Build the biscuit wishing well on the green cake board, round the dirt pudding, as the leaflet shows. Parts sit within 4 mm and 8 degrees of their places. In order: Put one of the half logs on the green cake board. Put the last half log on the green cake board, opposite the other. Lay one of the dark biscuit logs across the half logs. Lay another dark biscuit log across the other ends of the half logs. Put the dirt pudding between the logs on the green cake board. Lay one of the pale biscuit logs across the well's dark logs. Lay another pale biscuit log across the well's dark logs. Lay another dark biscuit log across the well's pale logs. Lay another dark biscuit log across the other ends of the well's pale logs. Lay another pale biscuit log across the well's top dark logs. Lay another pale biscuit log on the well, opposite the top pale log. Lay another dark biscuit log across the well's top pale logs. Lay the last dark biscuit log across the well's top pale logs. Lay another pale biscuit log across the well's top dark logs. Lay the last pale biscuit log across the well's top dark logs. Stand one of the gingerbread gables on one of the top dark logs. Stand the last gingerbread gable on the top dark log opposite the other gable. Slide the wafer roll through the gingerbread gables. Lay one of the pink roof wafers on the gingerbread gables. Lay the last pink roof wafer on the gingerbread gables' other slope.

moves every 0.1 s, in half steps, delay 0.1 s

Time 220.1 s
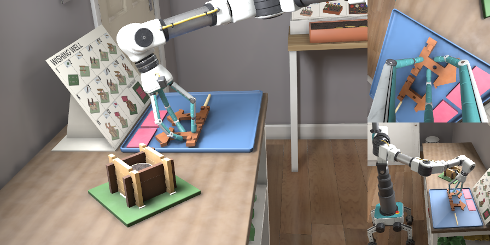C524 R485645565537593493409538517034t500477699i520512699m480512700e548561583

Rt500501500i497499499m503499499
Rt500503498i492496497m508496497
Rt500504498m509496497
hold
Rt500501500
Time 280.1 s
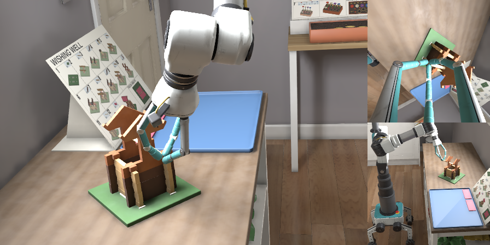C524 R478617473474589537449455573006t500491699i508505699m491505699e528513524

R496498507
R495498509
R493496512
R492496514
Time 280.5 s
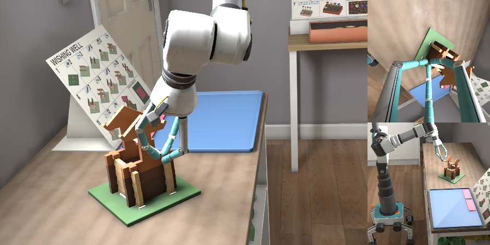C524 R477617474474589537449455573007t500490699i509505699m491505699e528513525

R492498514
R493498512
R494498510
R496498507
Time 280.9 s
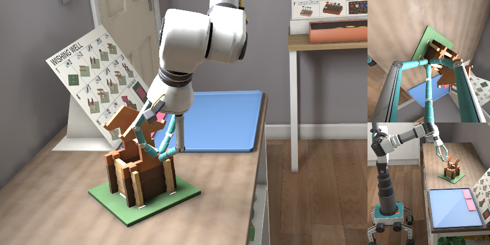C524 R476616477474589537449455573007t500490699i509505699m491505699e528513527

hold
hold
hold
hold
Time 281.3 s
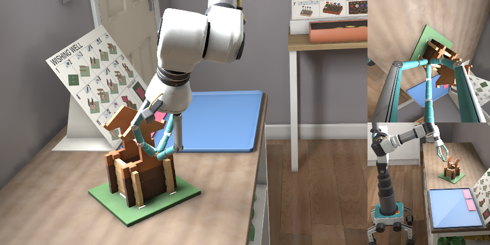C524 R475616478474589537449455573007t500490699i509505699m491505699e528514527

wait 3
R500498500
R498498503
R493498507
R490498513
R488498516
R489498519
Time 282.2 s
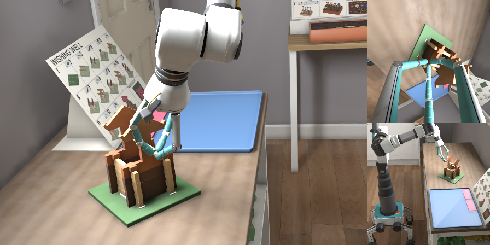C524 R474616479474589537449455573007t500490699i509505699m491505699e528514528

R490498517
R493498512
hold
hold
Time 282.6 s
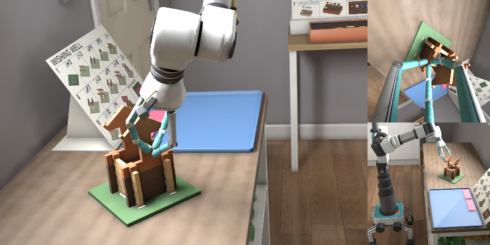C524 R472617482474589537449455573007t500490699i509505699m491505699e529514531

hold
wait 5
R507492488
R515482479
R523460467e507476481
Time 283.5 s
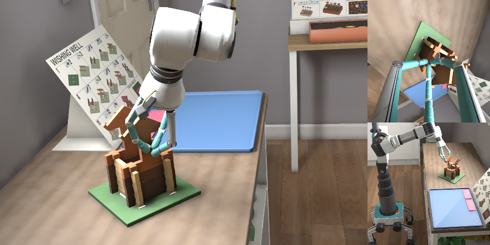C524 R472616482474589537449455573007t500490699i509505699m491505699e529514531

R527436460e514460481
R523406467
R515384483t500497500i503501500m497502500
R505378515499496497500t500491500i508504500m492504500
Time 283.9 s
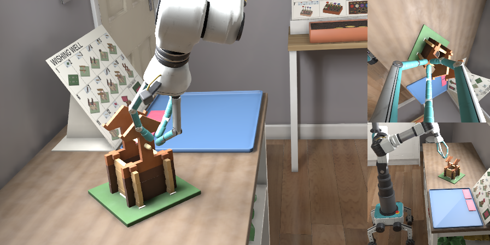C524 R475605477473589537449454573007t500490699i509505699m491505699e531508528

R501390548497492493500t500486500i512507500m488507500
R498430583495486490500t500484500i514508500m486508500e534470594
R498474611494482487500t500484500i514509500m486509500
R496512624492480486500t500484500i515509500m485509500
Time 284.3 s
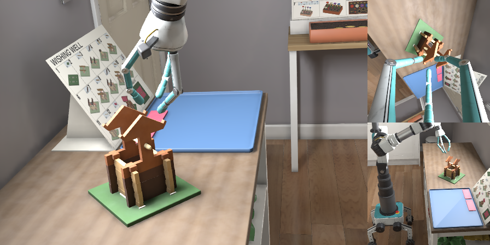C524 R476590485475591534444458571042t500472699i524513699m476513700e536500536

R496534629492478486500t500484500i515509500m485509500
R494544628491478485500t500484500i515508500m485508500e534540621
R494548628492478486500t500484500i515508500m485508500e539542616
R495548626492478486500t500484500i515508500m485508500e542544608
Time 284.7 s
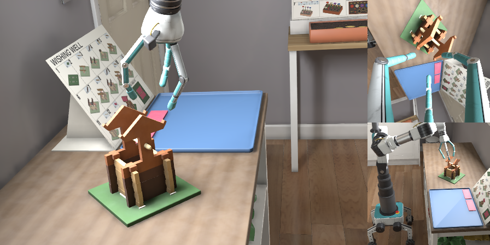C524 R475595506479594526432467565087t500450700i543525699m457525700e541504557

R495548626492478486500t500484500i515509500m485509500e543548602
R495546626492480486500t500483500i514509500m486509500e546548594
R494548628492480486500t500483500i514509500m486508500e545548584
R494546628492480486500e545550577
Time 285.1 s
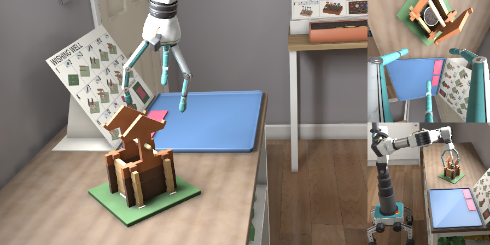C524 R474604527484597519422476558132t500427700i563536700m437536700e548511574

R493546627492478486500e543550568
R494546628492478486500e539548559
R492546629492478486500e535544550
R492546629492478486500e527544540
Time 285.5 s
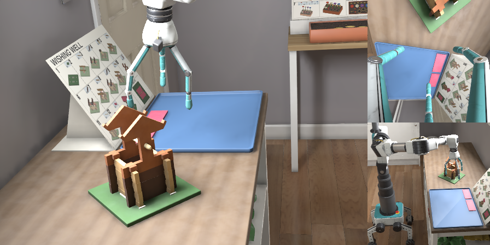C524 R473612548490599512414485549148t500419700i569540699m431540700e556519586

R490544628491478488500e522542532
R491546626491480488500e511544523
R490546628491480488500e504546517
R492546629492478486500e491546506
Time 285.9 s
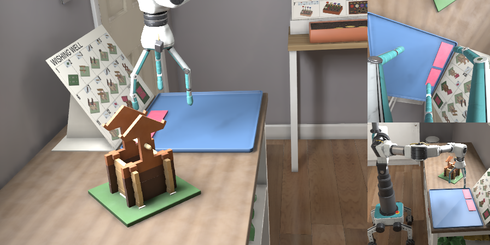C524 R471620569496600506408494538148t500419700i569540699m431540700e560525592

R493546627492478486500e485548498
R492550624494478487500e474552489
R491552619493480489500e464552478
R491556602495482490500
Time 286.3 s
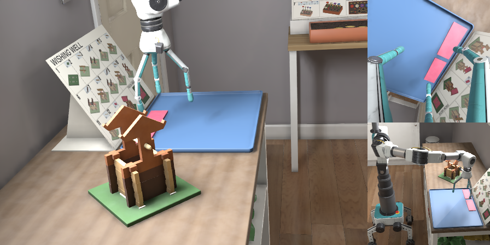C524 R470628590504600501404504527148t500419700i569540699m431540700e558533592

R493556580495486492500
R497548550
R500536526
R502518508502498501500
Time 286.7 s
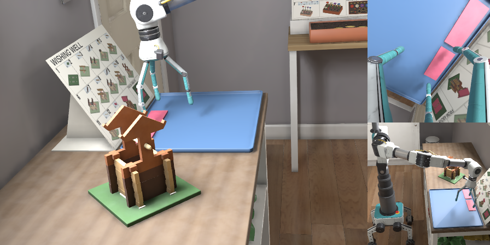C524 R469637602509600498402509520148t500419700i569540699m431540700e552541588

hold
hold
hold
hold
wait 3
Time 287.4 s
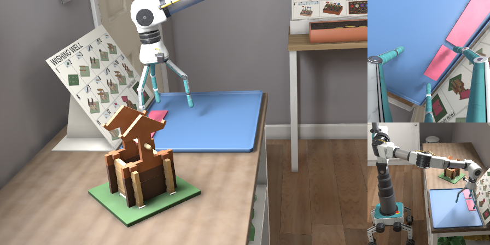C524 R469640604508600499402509519148t500419700i569540699m431540700e551543588

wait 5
R505504496
R505514496
R505526496
R505534496
R505530496
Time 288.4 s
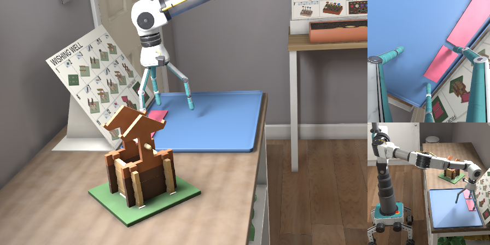C524 R469642604509600499402509519148t500419700i569540699m431540700e551544588

R504520498
R503508499500500500500
hold
hold
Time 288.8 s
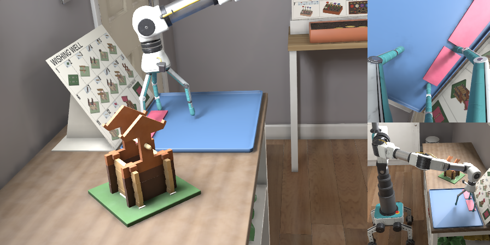C524 R470646604509600498402509519148t500419700i569540699m431540700e551546587

Rt500502500i498498500m501500500
Rt500504500i497498500m503498500
Rt500501500i498499500m501500500
Rt500502500i496498501m503498500
Rt500502500i495497501m504498500
hold
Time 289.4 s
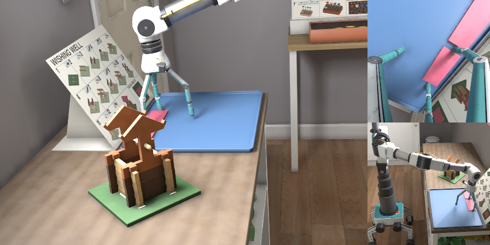C524 R469646604509600498402509519142t500423700i567538700m432538700e551547587

hold
Ri499501500m501501500
Rm502501500
hold
hold
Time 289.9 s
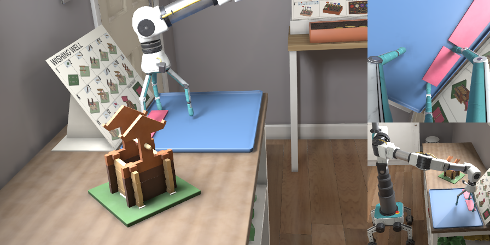C524 R470646604509600498402509519141t500424700i567538700m433539699e551547587

Ri498500500m503500500
R503490495
R502478492500498500500i497500500
R505460480501496503500m503499501
R510440461499490506500i496500500e528462524
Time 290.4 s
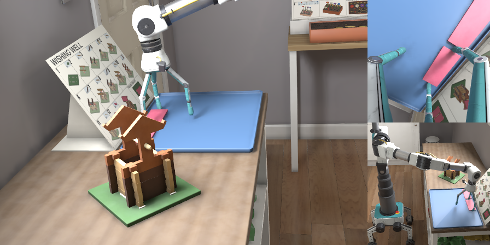C524 R469645603509600498402509518141t500424700i567538699m433539699e551546587

R516428435497484512500e546450540
R521424408497478517500e559446545
R524428388495474520500m504499501e562456545
R523432378494472522500i496499501e558464540
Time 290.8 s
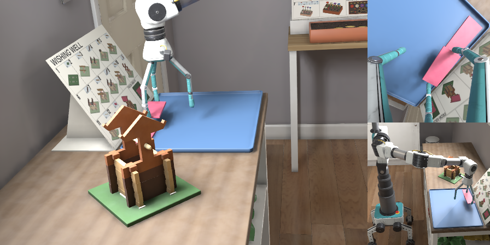C524 R471634593502600498400502509141t500424700i567539699m433539699e558538593

R521434374493472524500m505499500e550474533
R522436373493470524500e547476526
R520436372493470524500m505499500
R522438373493470524500i495499501
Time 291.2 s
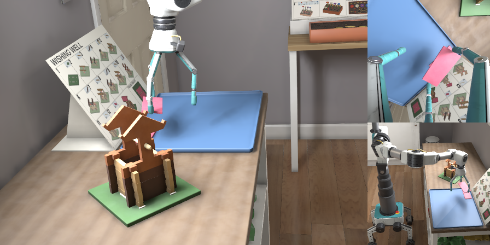C524 R473624572489599494401489493141t500424700i567539699m434538699e568532599

R522440373494470522500i495498501
R519440373494470522500i494498501
R517438372494470522500m505499501e512484503
R518440375494470522500e506482499
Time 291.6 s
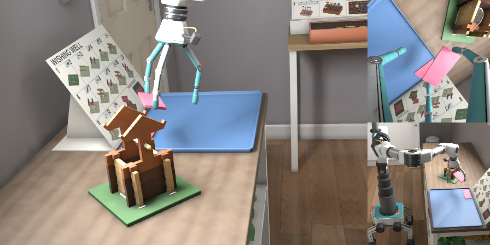C524 R476614551478597489406476477140t500424700i567538699m434538699e572530601

R518440375493470524500i494499501
R516438374493470524500
R515442373493470524500i494499501
R511448371494470522500e481488486
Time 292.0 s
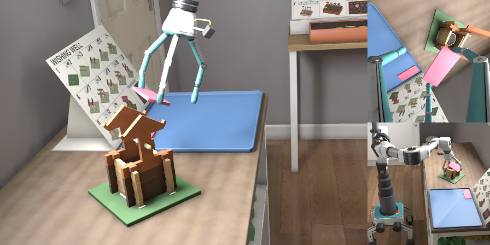C524 R477604531468593481415463462140t500424700i567538699m433538699e573527601

R506468379495472520500i493499501e474490482
R496492395496476518500m506499501
R494516421497484512500
R490524452496490507500
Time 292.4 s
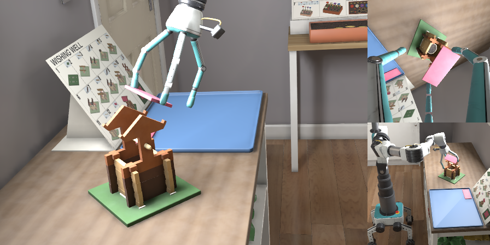C524 R477599511461588473426453451140t500424700i566538700m433538699e568525598

R494520475m507498501
R497510489
hold
R502500497
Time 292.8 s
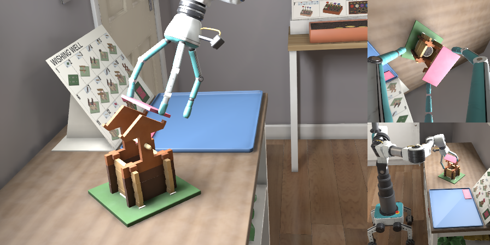C524 R476602507460587471429451450140t500424700i566538700m433538699e565527596

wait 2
Ri493499501m508499502
hold
R501500498m508499501
hold
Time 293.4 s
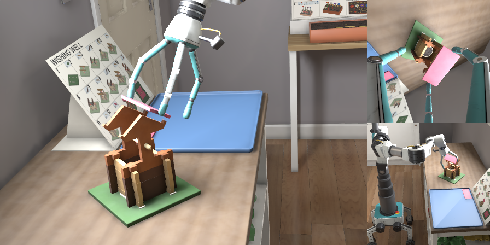C524 R476603507460587471429450450140t500424700i566538700m433538700e565527596

Ri492499501
R501498498
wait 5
R502500497502502501500m509499501
R500502496
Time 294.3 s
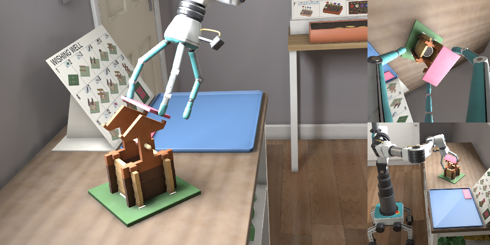C524 R476603507460587471429450450140t500424700i567538700m434538700e565527596

R497506493503502502500i491499500m509499500
R495508492502502504500
R494510491
R495510492i491499501
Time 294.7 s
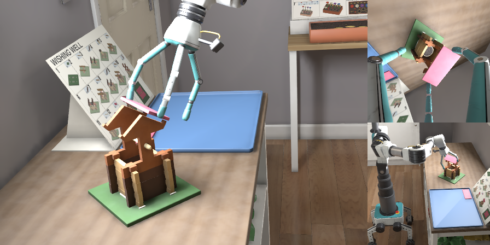C524 R475604506459587472429450450140t500424700i567538699m434538699e563528595

R497506493
R500504496i491499502
Rm509500501
Rt500498500i492500502m507501502
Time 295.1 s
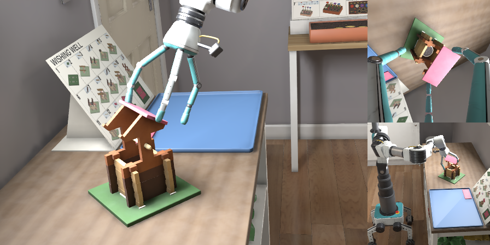C524 R474606506458587472429450450140t500424700i567538699m434538699e562529595

Rt500493500i497503502m501504502
Rt500493500i498503502m500503502
Ri499502501m500502501
Ri500501501m500501501
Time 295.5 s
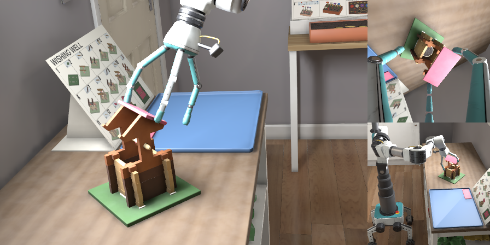C524 R474606506458587472429450450148t500417700i567541701m432542700e563529595

Ri501501500m499500500
Ri502500500m499500500
Ri504500499m497499499
R501498498i504499499
hold
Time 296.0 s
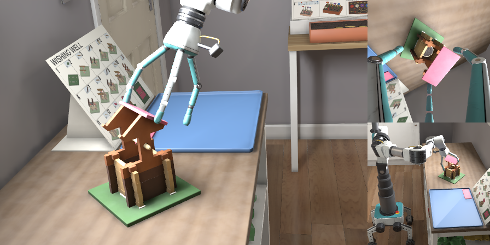C524 R474606506458587472429450450151t500416700i569542701m431542701e563529595

Ri501500499m499500499
R503492499
R504480500
R506460509501504498500
R509438524501508494500
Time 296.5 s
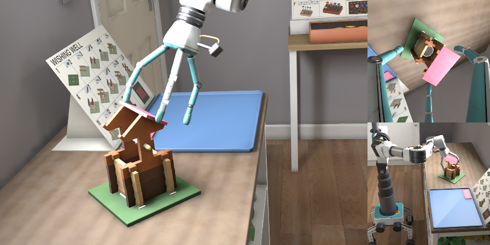C524 R474605506458587472429450450154t500416700i572542699m428542699e563529595

R506436548503516488500t500501500i498499501m502498501e525460506
R497456573504526479500t500503500i496497501m505497501
R489488591505532473500t500502500i498499500m502499500
R482518599507536469500t500503500i497498500m503498500
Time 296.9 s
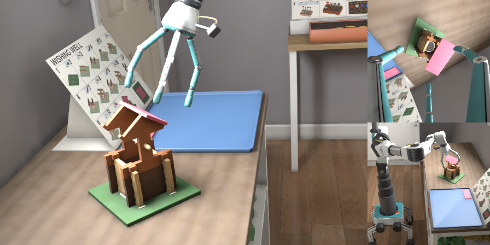C524 R475597511460588475425453454151t500417700i571541700m429541700e566523596

R479536600507538469500t500501500i501501500m499501500
R479544600507538469500i501501500e481506489
R476548600507538469500t500499500e478508486
R473548601507538469500e469506478
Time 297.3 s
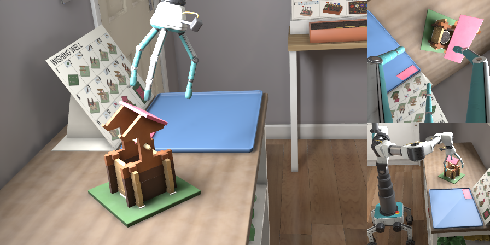C524 R472601530473595486409470472147t500420700i569540700m431540700e565523595

R473548601507538469500
R472548600509538470500
R472552600509538470500
R468560598509536470500
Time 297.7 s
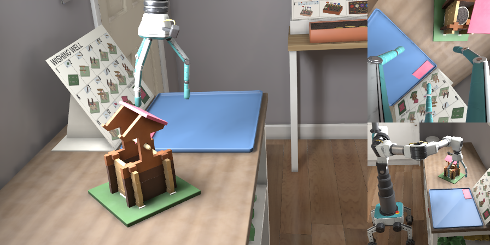C524 R469610548489599493401488492148t500419700i570540700m431540700e560524591

R470574592507534474500e438540455
R473592579506530478500
R481602561506522483500
R490600539505514489500
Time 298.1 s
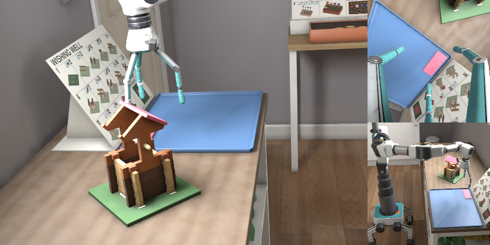C524 R464622564504600497401505512148t500419700i569540700m431540700e550530584

R496584518
R499558506
R502534501
hold
